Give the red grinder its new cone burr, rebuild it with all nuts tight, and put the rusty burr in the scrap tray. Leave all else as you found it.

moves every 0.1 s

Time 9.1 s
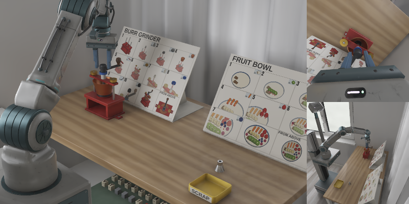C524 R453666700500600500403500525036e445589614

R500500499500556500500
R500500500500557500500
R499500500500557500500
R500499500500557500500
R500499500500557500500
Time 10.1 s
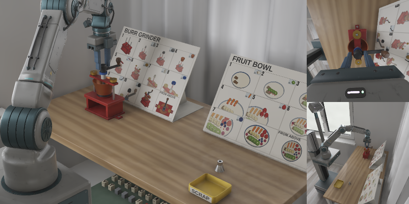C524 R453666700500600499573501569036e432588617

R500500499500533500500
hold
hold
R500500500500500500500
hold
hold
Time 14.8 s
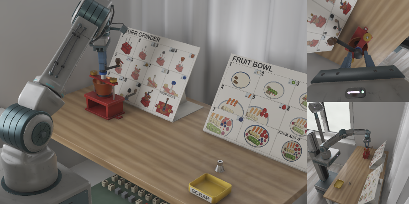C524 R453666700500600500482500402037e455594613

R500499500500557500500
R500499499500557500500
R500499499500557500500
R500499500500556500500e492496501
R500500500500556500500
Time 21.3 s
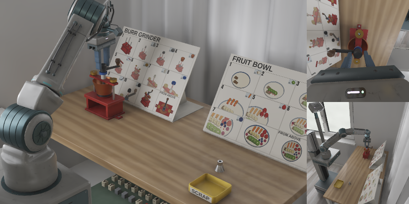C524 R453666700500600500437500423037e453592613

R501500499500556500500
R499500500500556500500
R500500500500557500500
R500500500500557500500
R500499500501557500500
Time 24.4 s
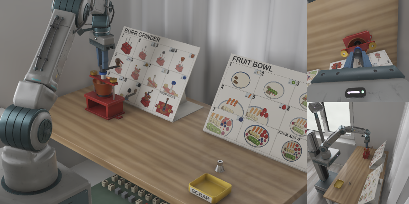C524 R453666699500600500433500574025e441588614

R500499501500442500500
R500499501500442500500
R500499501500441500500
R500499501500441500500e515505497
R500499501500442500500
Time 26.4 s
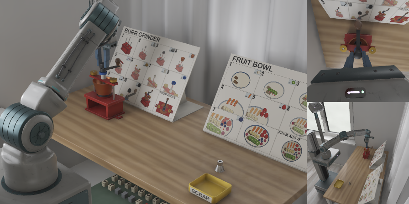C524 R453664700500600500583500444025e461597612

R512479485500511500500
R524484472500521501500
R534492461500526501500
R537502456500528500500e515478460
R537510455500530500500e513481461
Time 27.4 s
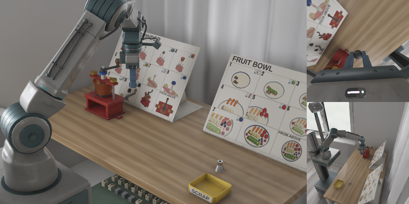C524 R484673663500600500496500400025e470580583

R518552479500534500500
R513554484500533500500
R508555490500530500500
R505553494500526500500
R503543497500520500500
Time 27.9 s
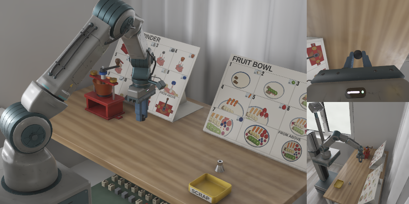C524 R491702656500600500441500419025e474588589

R501530498500513500500
R500519499500506499500
R500512500
R500506501
hold
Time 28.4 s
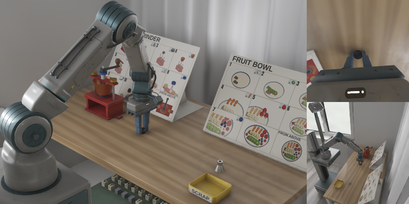C524 R491712655500600500432500427025e475592594

R500501500
hold
R500500500
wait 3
R500500500500500500512
hold
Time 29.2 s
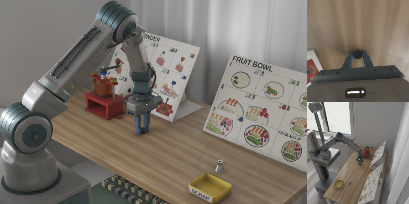C524 R491712655500600500432500427037e475592594

hold
hold
hold
R500492500
R500482500500501500500
R500467501500506500500
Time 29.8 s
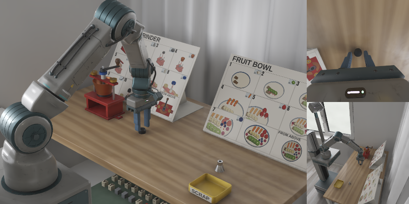C524 R491707655500600500430500428037e474590592

R499454502500512500500
R495445505499516499500
R492442508498519499500
R488444514498521499500
R484446519498522500500
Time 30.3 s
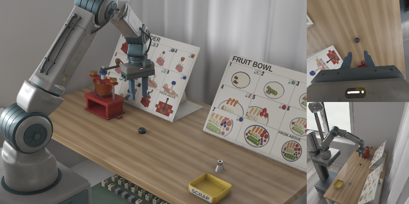C524 R487677660502600497410500456037e462578588

R478451525498523500500
R474457531498524500500
R469467537498523500500
R466475541497522500500
R463484544497521500500
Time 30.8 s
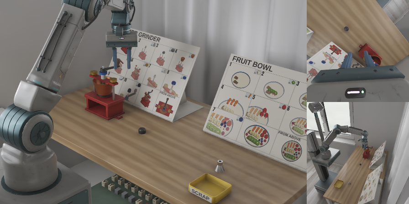C524 R471657679500600493400500497037e452578598

R462490546498519500500
R462498546499518500500
R464507543499518500500
R474520530499515500500
R488531514499511501500
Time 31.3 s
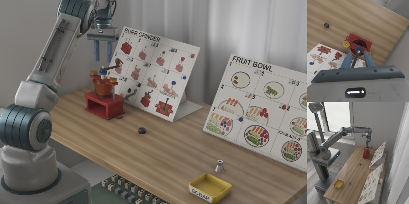C524 R453661699498599490404501529037e444592617

R498529503500506501500
R501521500
R500511500
R500504500
hold
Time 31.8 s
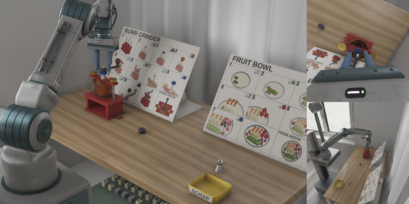C524 R453669700496599490405500532037e444595619

hold
R500500500500500500475
hold
hold
R500500500
hold
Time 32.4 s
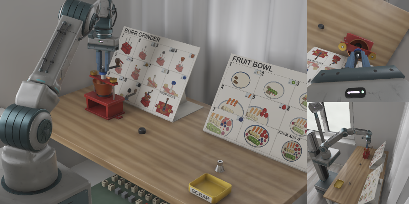C524 R453669699496599490405500532020e444595619

R500499500504500498500
R500496500509500497500
R500489500510500497500
R500482499509500497500
R500473499506501498500
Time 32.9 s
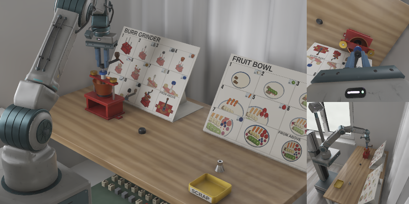C524 R453664699501600504405500532019e443587612

R501466498502501499500
R512471489500503500500e505490487
R527483475499506500500
R537498465499508501500
R539513463499509501500
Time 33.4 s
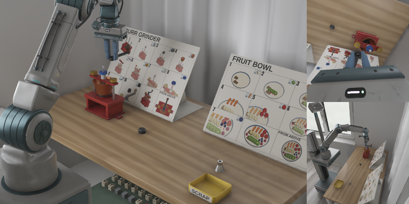C524 R465655688501600504409500541019e446579603

R536528466498509500500
R532538470498510500500
R526547476499510501500
R520552481499510501500
R514556486499509500500
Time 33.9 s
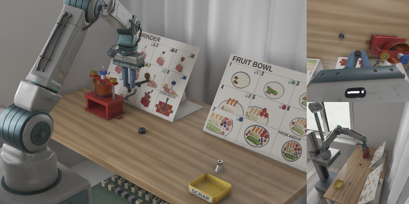C524 R480679675501600501418500557019e453580599

R509557490500508500500
R506557494500508500500
R504555496499508500500
R502545498499506500500
R501533499500504500500
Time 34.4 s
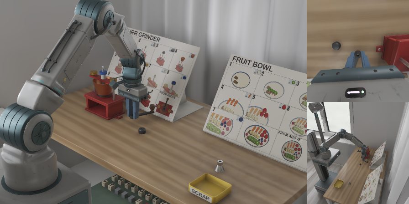C524 R482707672500600500426500568019e458591608

R500521500
R500514500
R500506500
hold
R500501500
hold
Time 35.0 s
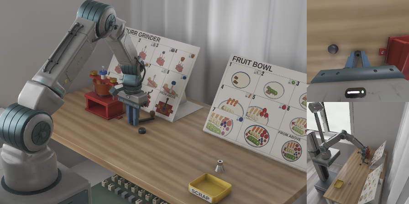C524 R482712672500600500427500568019e459594611

R500501500500500500522
hold
hold
hold
R500499500
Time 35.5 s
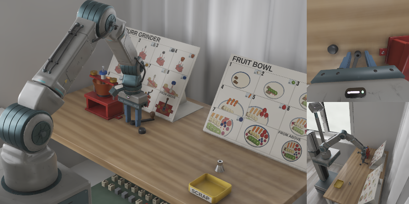C524 R482712672500600500427500568041e460594611

R500492500
R500481500500499500500
R499466500500497500500
R499453501500495500500
R497445503500494500500
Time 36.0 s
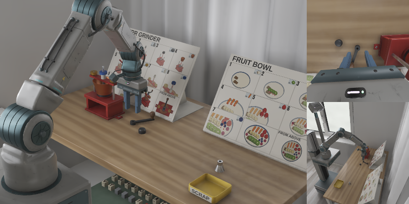C524 R482695673501600500424500564041e457588606

R494442505500493500500
R490442508500493501500
R487443512500492501500
R482447518499492500500
R476452524499491500500
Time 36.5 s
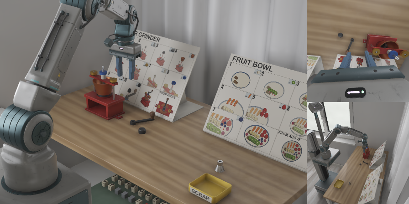C524 R474665679500600500415500553041e450579599

R468463531500491500500e491504512
R463475536500492500500
R461491538500493500500
R460505538500493500500
R473523526500493500500
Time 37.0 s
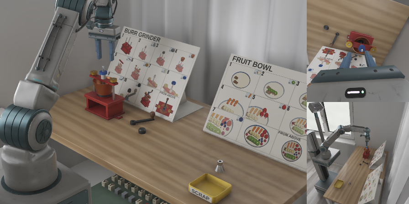C524 R454658698500600500408500539041e444585610

R489538511500494500500
R499536502
R500524500
R500512500
R501504499500499500500
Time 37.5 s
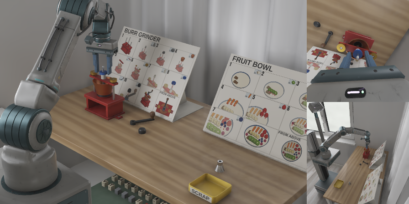C524 R453672699500600500407500536041e444590615

hold
hold
R500499500500500500479
hold
R500500500
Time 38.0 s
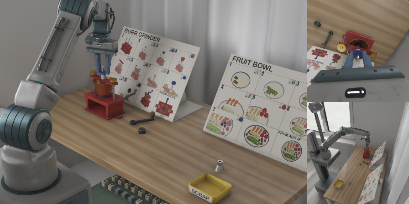C524 R453672699500600500406500535027e444590615

hold
R500499500
R500492500
R500482500501500500490
R500471499
R501465497500501500500
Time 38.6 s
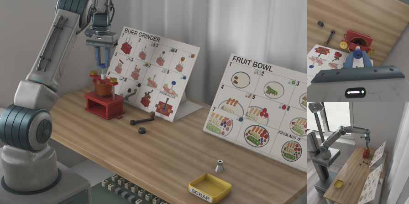C524 R453662699500600501406500535027e443588613

R508472481
R518486461500502500500
R525496448500502500500
R526503444499502500500
R525510445499502500500
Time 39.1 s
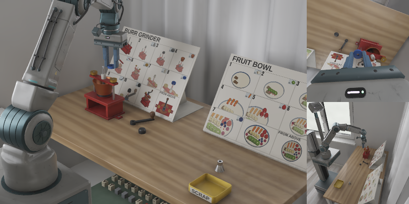C524 R464658676500600500408500538027e445574596

R524514446500502500500
R524521448500502500500
R523528451499503500500
R521536456499503500500
R518542462500503500500
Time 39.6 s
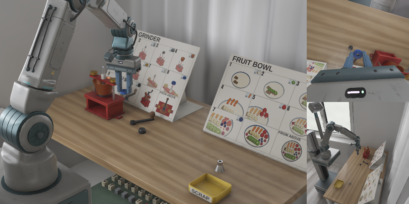C524 R477673650500600500410500543027e446567582

R514549469500502500500
R511554476500502500500
R508557484500502500500e524518515
R505556489500502500500e525522519
R503547494500502500500
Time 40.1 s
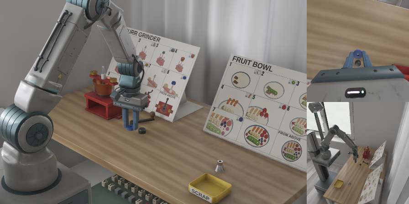C524 R482703640499600500411499546027e457575588

R501535498
R500523499
R500515500
R500507500
hold
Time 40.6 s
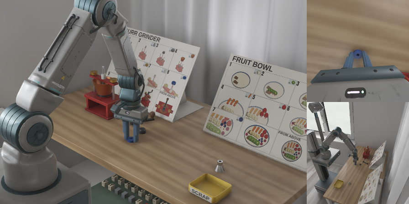C524 R482712640500600500412500547027e461581594

hold
R500500500
hold
hold
hold
R500500500500500500515
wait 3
R500498500
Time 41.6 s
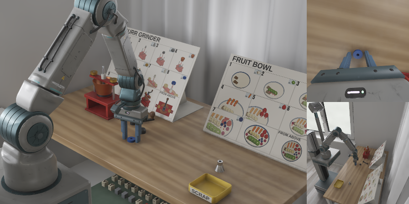C524 R482712640500600500412500547042e461581594

R500490500
R500478500
R499462501500499500500
R497449505
R495443510500498500500
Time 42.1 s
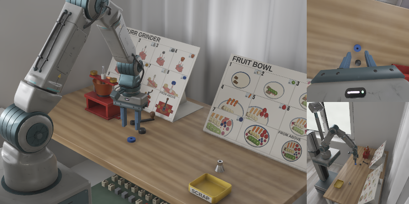C524 R481696641500600500411500546042e456573586

R492442516500497500500
R489445523
R486449530499498500500
R483456537499497500500
R480463544500497501500
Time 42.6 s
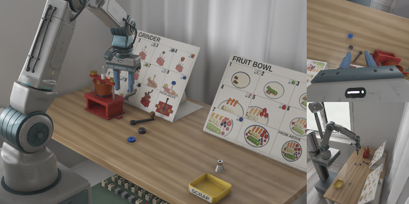C524 R475668654501600500409501542042e446567582

R478472549500498501500
R476479553500498500500
R475486555500498500500
R474492555500498500500
R474497556501498500500
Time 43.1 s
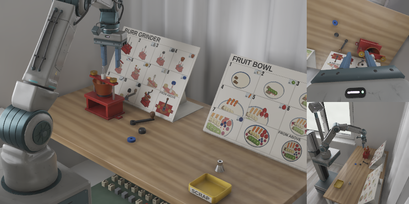C524 R461657682500600499408500538042e445576599

R476503552501498500500
R483518537500498500500
R491532521
R497536508501499500500
R500532501
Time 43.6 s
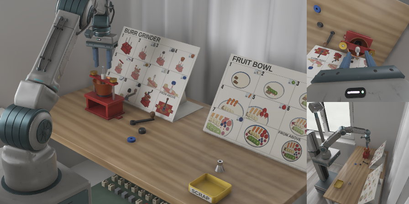C524 R453668700500600500406500535042e443589614

R501525499
R501518500
R500509500
hold
hold
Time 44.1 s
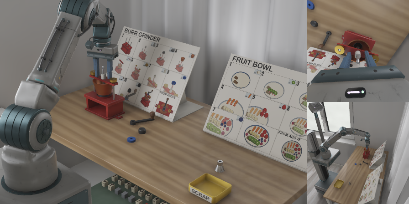C524 R453676699500600500406500535042e444591616

R500500500500500500468
hold
hold
hold
R500497499
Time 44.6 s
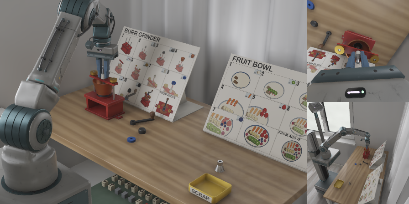C524 R453676699500600500406500535016e444591616

R500489499500500500493
R500480500
R500470500
R500465500
R500463500
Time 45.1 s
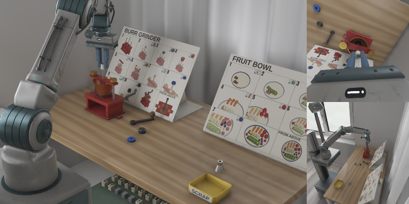C524 R453664699500600500406500535016e443588613

R495465502500501500500
R479476510500504500500
R462490519500506500500
R453506524500508500500
R452518524500509500500
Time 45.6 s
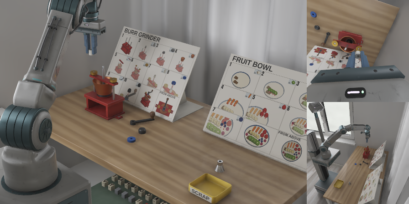C524 R439654706500600500410500543016e435590618

R457531521500509500500
R464542519500509500500
R472549515501509500500e491522517
R479553511501508500500
R485555507500508500500
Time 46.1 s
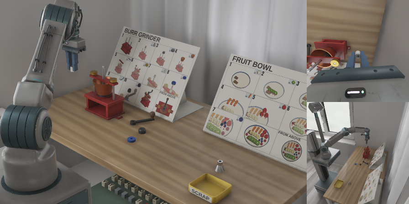C524 R421677715500600500418500558016e427603629

R489557505500508500500
R493556503501507500500
R497552502501506500500
R499541501501505501500
R499530500500503501500
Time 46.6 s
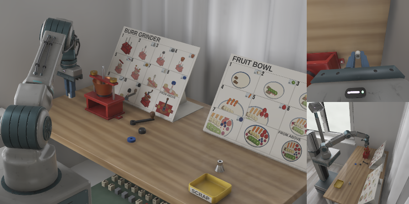C524 R417706717500600500426500567016e425615635

R500518500
R500511500
R500505500
hold
hold
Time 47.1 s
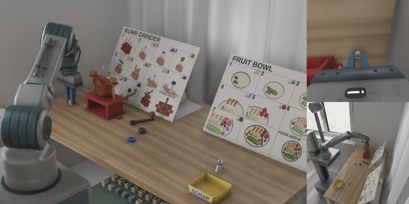C524 R417711717500600500427500568016e425618636

R500499499500500500521
hold
hold
R500494500
R500485500500501500500
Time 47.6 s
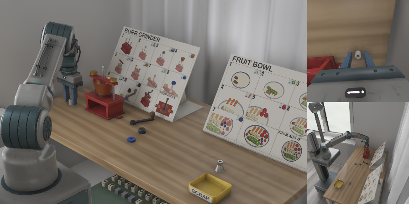C524 R417710717500600500427500568037e425617636

R501470499500509500500
R502455499500520500500
R505446497500529500500
R509443494500535500500
R516443490500539500500
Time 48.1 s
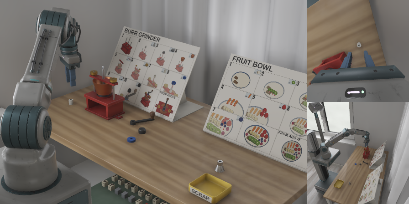C524 R419687716500600500460500592037e423605630

R522445486500541500500
R529452482500542500500
R536459478499543501500
R543468474499542501500
R548476471500540500500
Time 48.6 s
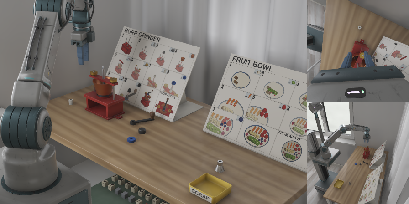C524 R437662705500600500537500593037e426589619

R549486470500537500500
R551494469500535500500
R545507473500534500500
R534521479500533500500e511497494
R521531488499524500500
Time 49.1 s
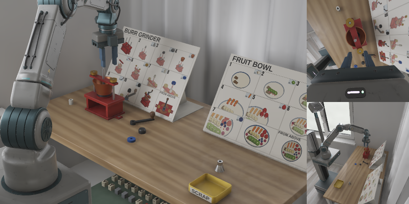C524 R461663691500600501587500549037e433582610

R509533495
R502528499
R499521500
R500513500
hold
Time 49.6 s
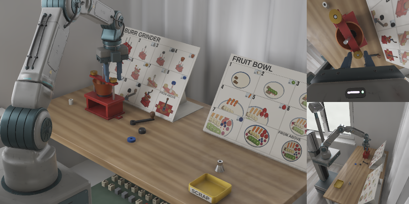C524 R463676690500600500591500542037e434585613

hold
R500500500500500500463
hold
hold
hold
hold
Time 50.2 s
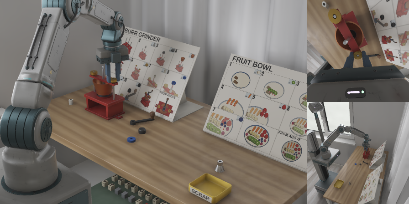C524 R463676690500600500591500542025e434585613

R500500500500485500500
R500500500500461500500
R500500500500446500500
R500500500500442500500
R500500500500442500500
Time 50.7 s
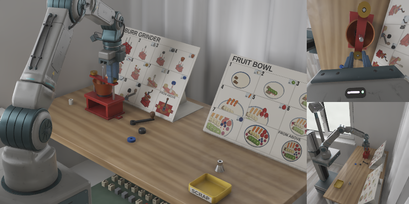C524 R463676690500600500542500591025e439585612

R500500500500442500500
R500500500500441500500
R500500500500441500500
R500500500500442500500
R500500500500442500500
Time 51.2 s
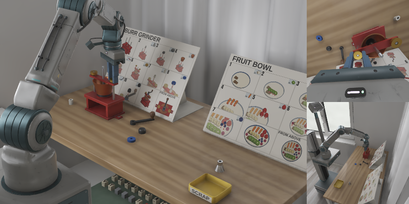C524 R463676690500600500438500579025e446585610

R500500500500441500500e517503495
R500500500500441500500
R500500500500442500500
R500500500500442500500
R500500500500441500500
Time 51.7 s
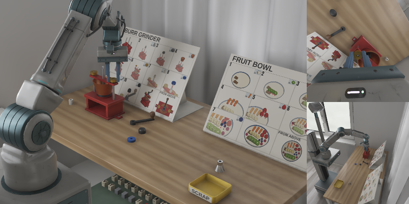C524 R463676690500600500402500480025e455588607

R500500500500441500500
R500500500500442500500
R500500500501442500500e517508496
R500500500501441500500
R500500500500441500500
